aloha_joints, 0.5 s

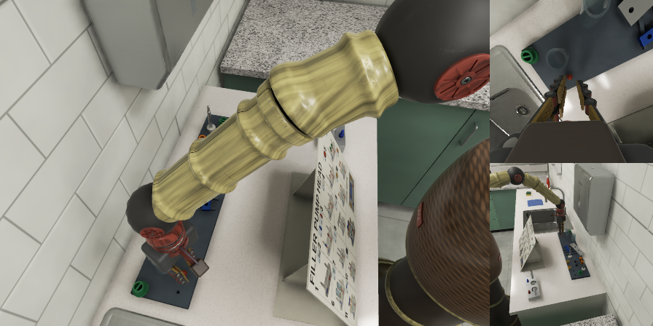R joints -25 51 24 60 0 45 45, 693 308 65, 0 0 -100, -34 -94 0, 24. Torso joints 431. Base. Camera 480 478 779, 21 -56 -81, -94 -33 -1
[-0.433, 0.891, 0.419, 1.043, 0.003, 0.785, 0.777, 0.18, 0.431, 0.000, 0.000, 0.000]

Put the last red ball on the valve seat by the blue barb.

[-0.430, 0.927, 0.409, 1.012, 0.002, 0.793, 0.740, 0.18, 0.431, 0.000, 0.000, 0.000]
